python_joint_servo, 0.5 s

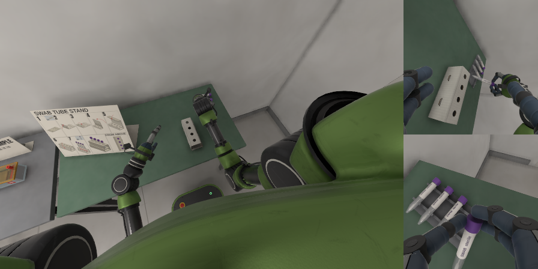R joints -7 3 108 -16 -56 145, 604 -271 134, 33 -58 -75, -88 -47 -3, 9, tips 0 -13 144, 12 9 144, -12 18 147. L joints -1 -31 131 96 -44 74, 443 75 226, 75 -48 -45, 17 -52 84, 93, tips 0 56 146, 12 -55 146, -12 -54 147. Torso joints 646. Base. Camera 90 -23 832, 42 -16 -89, -36 -93 0
right.servo_j([-0.117, 0.048, 1.879, -0.284, -0.983, 2.539])
right.gripper.move(0.009)
right.move_thumb(0.000, -0.013, 0.144)
right.move_index(0.012, 0.009, 0.144)
right.move_middle(-0.012, 0.018, 0.147)
left.servo_j([-0.013, -0.546, 2.282, 1.679, -0.769, 1.286])
left.gripper.move(0.093)
left.move_thumb(0.000, 0.056, 0.146)
left.move_index(0.012, -0.055, 0.146)
left.move_middle(-0.012, -0.054, 0.147)
torso.move(0.646)
base.move(0.000, 0.000, 0.000)

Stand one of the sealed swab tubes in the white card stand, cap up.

right.servo_j([-0.136, -0.188, 2.076, 0.083, -0.645, 1.849])
right.gripper.move(0.000)
right.move_thumb(0.000, -0.010, 0.144)
right.move_index(0.012, 0.010, 0.145)
right.move_middle(-0.012, 0.011, 0.145)
left.servo_j([-0.014, -0.545, 2.281, 1.678, -0.769, 1.287])
